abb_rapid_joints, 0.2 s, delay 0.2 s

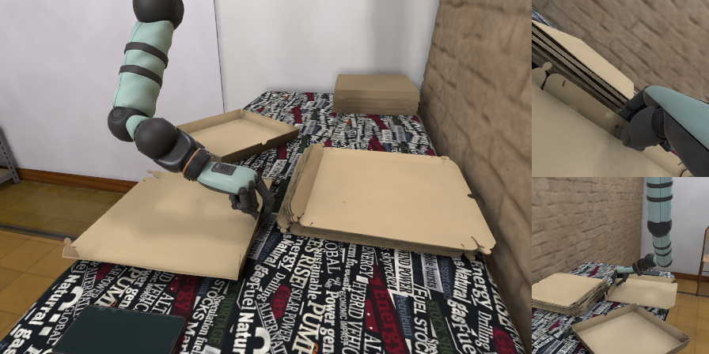R joints 94 7 41 -70 -28 -49, 232 -244 18, 34 1 -94, 94 4 34, 0, tips 14 49 122, 22 60 124, 5 61 124, -12 43 56, -28 40 51. Torso joints 428. Base. Camera 397 -755 392, -24 85 -48, 97 25 -3
MoveAbsJ [93.8,7.0,41.0,-69.9,-27.6,-49.1], vmax, fine, tool0;
g_MoveTo 0.0;
Set_thumb [13.8,49.4,121.6];
Set_index [21.7,60.2,123.7];
Set_middle [5.0,60.8,123.6];
Set_ring [-11.7,42.5,56.2];
Set_little [-27.8,40.4,50.6];
Set_torso [428.4];
Set_base [0.0,0.0,0.0];

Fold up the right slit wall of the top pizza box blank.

MoveAbsJ [97.0,13.5,23.6,-71.5,-23.4,-58.8], vmax, fine, tool0;
Set_thumb [19.8,75.4,106.7];
Set_index [20.6,41.1,114.7];
Set_middle [5.0,44.1,114.3];
Set_ring [-11.6,42.6,56.2];
Set_little [-27.6,40.4,50.6];
